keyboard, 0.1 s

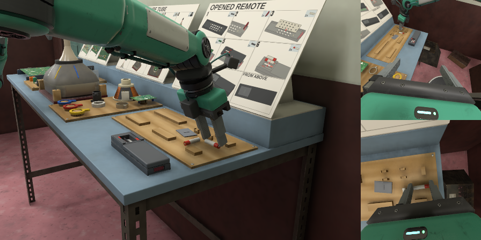R 76 258 695, 30 93 20, 60 -2 -80, 44. L -401 50 881, 59 58 -57, -71 4 -70, 110. Camera 292, 0 30 95, 100 0 0

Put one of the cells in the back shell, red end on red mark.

R> r6 x4
